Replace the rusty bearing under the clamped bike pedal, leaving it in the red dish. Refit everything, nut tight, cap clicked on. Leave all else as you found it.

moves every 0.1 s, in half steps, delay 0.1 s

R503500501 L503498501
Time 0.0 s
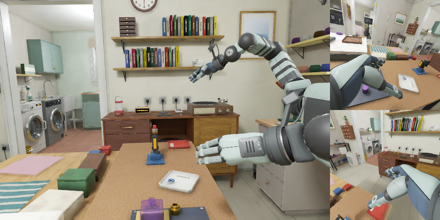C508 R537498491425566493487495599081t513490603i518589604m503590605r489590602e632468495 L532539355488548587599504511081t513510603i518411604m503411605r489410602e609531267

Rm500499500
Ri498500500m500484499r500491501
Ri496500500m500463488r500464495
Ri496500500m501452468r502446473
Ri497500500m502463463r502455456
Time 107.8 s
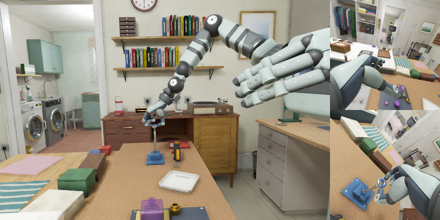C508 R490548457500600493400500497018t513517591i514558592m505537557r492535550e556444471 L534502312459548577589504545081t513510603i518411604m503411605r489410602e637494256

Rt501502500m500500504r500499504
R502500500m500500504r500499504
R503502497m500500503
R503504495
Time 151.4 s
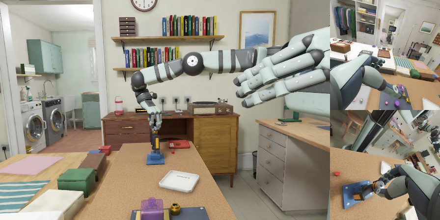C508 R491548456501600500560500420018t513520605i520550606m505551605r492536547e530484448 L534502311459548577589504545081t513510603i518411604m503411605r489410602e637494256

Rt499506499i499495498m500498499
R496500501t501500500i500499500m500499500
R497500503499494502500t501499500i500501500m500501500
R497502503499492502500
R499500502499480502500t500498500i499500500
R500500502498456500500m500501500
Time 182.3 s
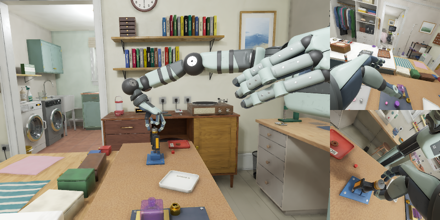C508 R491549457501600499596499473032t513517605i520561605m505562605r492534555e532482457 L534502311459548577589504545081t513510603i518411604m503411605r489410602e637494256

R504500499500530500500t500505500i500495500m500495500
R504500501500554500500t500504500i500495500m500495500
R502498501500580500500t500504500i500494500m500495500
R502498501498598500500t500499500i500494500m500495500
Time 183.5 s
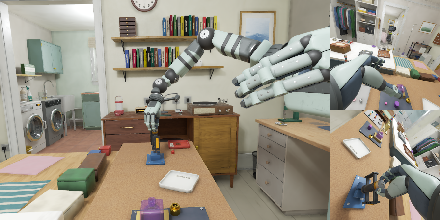C508 R490549456501600499442499418018t511522604i520554605m505553605r492534553e554452477 L534502312459548577589504545081t513510603i518411604m503411605r489410602e637494256

R500498500500604500500i499494498r500500498
R500496500500604500500e496464464
R500498500500602500500r500500498
R498496500500600500500
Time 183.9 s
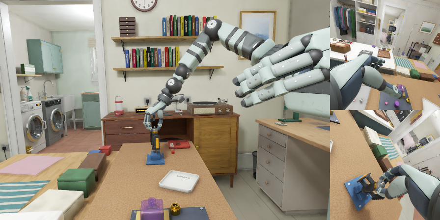C508 R490549456501600499401501484018t512523604i520554605m505553605r492534550e555444471 L534502312459548577589504545081t513510603i518411604m503411605r489410602e637494256

R498496500500598500500
R498496500500598502500m500496499r500501498
R498498500500600502500
R498498500500604500500
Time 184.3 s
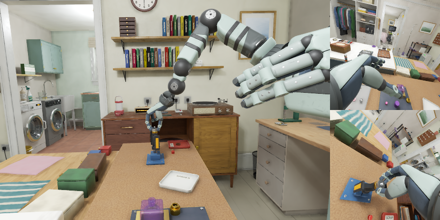C508 R490549457500600499417501556018t512522604i520553605m505553605r492535548e545443452 L534502311459548577589504545081t513510603i518411604m503411605r489410602e637494256

R498498500500606500500
R500498502498608500500t503511498i499495499r500501499
R500498502498608500500
R500498500500608500500
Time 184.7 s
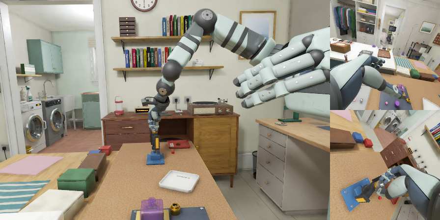C508 R490549457500600499482501598019t511521605i520553605m505553605r492536547e537452438 L534502311459548577589504545081t513510603i518411604m503411605r489410602e637494256

R502500501500608498500
R504500501498606499500t504513497i499496499e468588444
R504500501498600500500
R502500500498592500500e483594455
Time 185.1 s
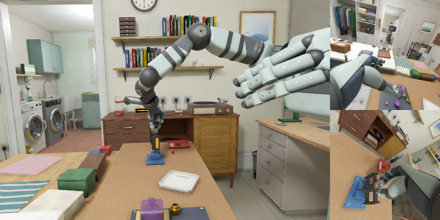C508 R491549457501600500559499581019t512521605i520552605m505552605r492536547e530470427 L534502311459548577589504545081t513510603i518411604m503411605r489410602e637494256

R500500498497590503500e490572482
R501500498496594501500
R502500500496596499500e495552546
R502500500498584499500e498524554
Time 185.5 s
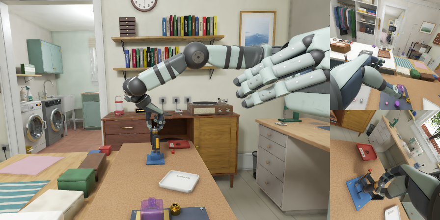C508 R491549456499600500597501523018t513523605i520554606m505553605r492536547e528483429 L534502311459548577589504545081t513510603i518411604m503411605r489410602e637494256

R502500500498562499500e498510546
R502500500498532500500t503509497
Rt504510497i499494498
Rm499494498
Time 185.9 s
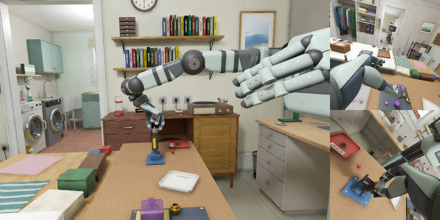C508 R491549456500600500599500486019t511523604i520554606m506554605r492536547e528484435 L534502312459548577589504545081t513510603i518411604m503411605r489410602e637494256

hold
Ri499493498
R502498501500502500500
Rt503507499i499494499m500497499
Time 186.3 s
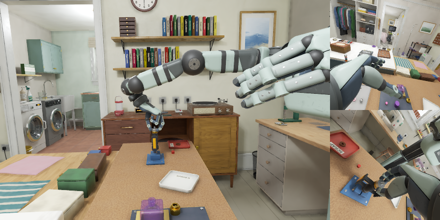C508 R490549456500600499599500486018t512523604i521554606m505553605r492536547e528484435 L534502311459548577589504545081t513510603i518411604m503411605r489410602e637494256

Rr500500501
Rm500498499
Ri498494498
R502500501498510500500t503513497i498491497m500495498
R502500501498526500500t504517495i498489496m500493497e501498522
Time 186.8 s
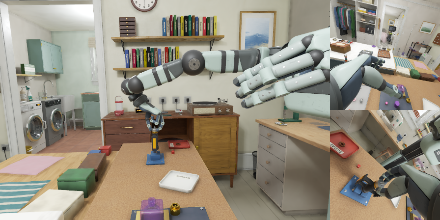C508 R490549456500600499598499482018t512523605i520554606m505553605r492536548e528484436 L534502311459548577589504545081t513510603i518411604m503411605r489410602e637494256

R502498501500540500500t504519494i498488496m500492497
R502498501500550502500t505521493i498487496m500492497e503502530
R502498500500550500500t507523491i497486495m500491496r500500499e503500532
R502498500500542500500
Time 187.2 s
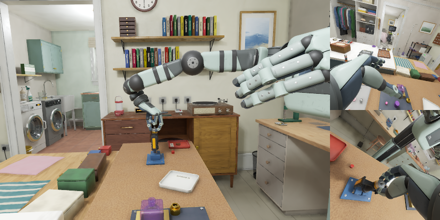C508 R490549456500600499587499450015t509525604i522553606m505552605r492536547e529483443 L534502311459548577589504545081t513510603i518411604m503411605r489410602e637494256

R502498501500526500500
Rt509522492m500491496
R504498499498504500500
hold
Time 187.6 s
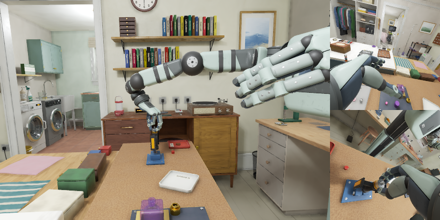C508 R490549456500600499580499440015t509525604i521553606m505551605r492536547e529484444 L534502311459548577589504545081t513510603i518411604m503411605r489410602e637494256

hold
R504496501500516502500t510523492i496485495
R504496499500530500500
R504496499500536500500
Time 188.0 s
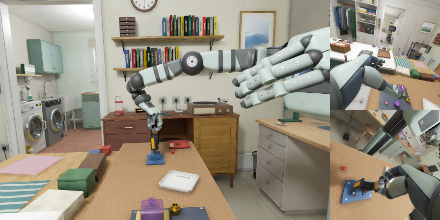C508 R490549455500600499573499432014t509525604i520554606m505549604r492536547e529484446 L534502311459548577589504545081t513510603i518411604m503411605r489410602e637494256

R507496503500536500500t511523491i498485494m500494497
R507496504500522500500m500497499
hold
hold
